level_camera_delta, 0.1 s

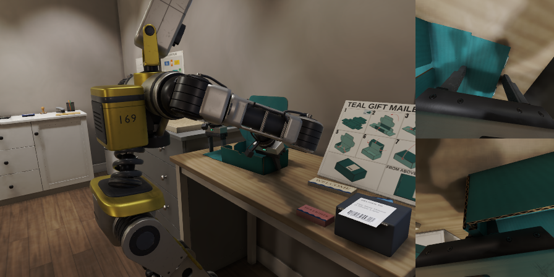R 256 367 1050, 37 88 31, -63 -1 78, 9. L 33 371 1314, 3 100 -4, -63 5 78, 81. Base. Camera 386, -1 23 97, 100 4 0

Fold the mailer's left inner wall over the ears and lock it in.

R500511499502500498496 L505502495500500500499 B500500500
